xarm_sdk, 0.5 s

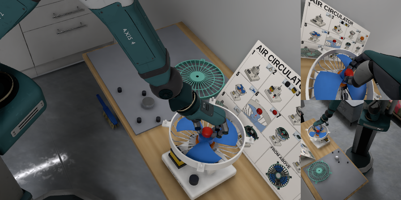R 303 -486 188, 11 3 -99, 27 -96 0, 22, tips 12 29 124, 21 65 125, 4 66 125. Base. Camera -249 -594 926, 59 30 -75, 45 -89 -1
arm.set_servo_cartesian([302.6, -485.9, 188.1, 179.8, -6.4, 15.9])
arm.set_gripper_position(191)
arm.move_thumb(12.3, 28.7, 123.8)
arm.move_index(21.5, 64.7, 125.3)
arm.move_middle(4.3, 65.9, 124.6)
base.move(0.0, 0.0, 0.0)

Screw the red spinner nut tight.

arm.set_servo_cartesian([300.9, -486.8, 188.2, 179.8, -6.4, 15.6])
arm.set_gripper_position(253)
arm.move_thumb(12.0, 23.8, 124.0)
arm.move_index(21.7, 69.3, 125.6)
arm.move_middle(4.2, 70.2, 124.8)
base.move(0.1, 0.0, 0.0)
